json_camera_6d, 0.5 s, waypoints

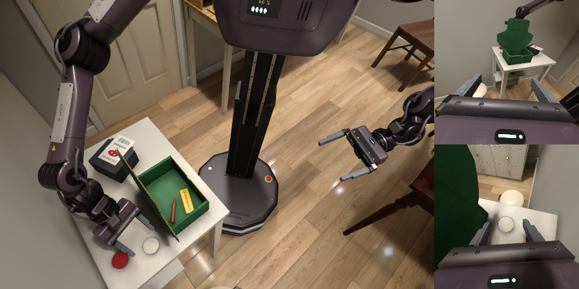R -219 271 679, 49 71 51, -52 70 -48, 71. L 336 43 686, -92 38 11, -28 -82 50, 110. Base. Camera 801, 3 -56 -83
{"right": {"position": [-0.219, 0.271, 0.679], "rotation": [0.700, 0.030, -0.713, -0.523, 0.702, -0.484], "gripper": 0.071}, "left": {"position": [0.336, 0.043, 0.686], "rotation": [-0.278, -0.428, -0.860, -0.285, -0.818, 0.499], "gripper": 0.110}, "base": [0.000, 0.000, 0.000]}

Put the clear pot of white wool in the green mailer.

{"right": {"position": [-0.205, 0.309, 0.728], "rotation": [0.725, 0.030, -0.688, -0.499, 0.711, -0.495], "gripper": 0.071}, "left": {"position": [0.336, 0.043, 0.687], "rotation": [-0.277, -0.430, -0.859, -0.284, -0.818, 0.501], "gripper": 0.110}, "base": [0.000, 0.000, 0.000]}
